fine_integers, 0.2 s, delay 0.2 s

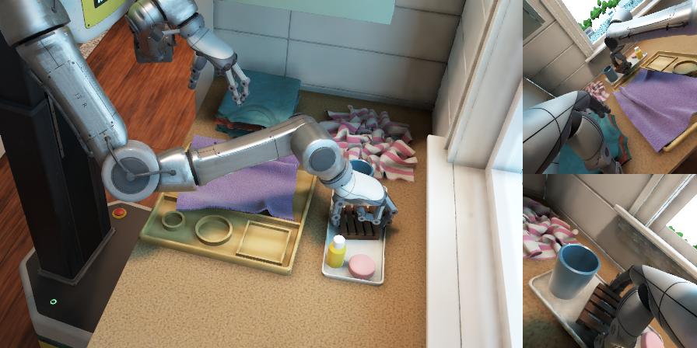R 724 -119 25, 2 1 -100, 93 36 3, 78, tips 11 4 134, 26 97 135, 7 98 135, -11 43 71. L 335 44 130, 0 0 -100, -100 0 0, 104, tips 9 10 133, 26 -112 135, 6 -113 135, -11 -43 72. Base. Camera 782 -1023 943, -21 70 -68, 94 33 5
72445,-11855,2458,17678,25825,385,7780,1088,353,13390,2555,9749,13547,705,9758,13538,-1082,4328,7124,33474,4380,12955,22209,-22213,-37,10370,875,1006,13303,2582,-11241,13487,647,-11255,13531,-1110,-4330,7183,0,0,0

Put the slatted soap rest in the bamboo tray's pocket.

72445,-11854,2464,17679,25826,383,6067,1209,2028,13388,2463,8961,13638,688,8826,13496,-1081,4333,6606,33456,4358,12960,22213,-22212,-25,10370,877,991,13309,2589,-11246,13484,647,-11255,13531,-1109,-4323,7216,0,0,0
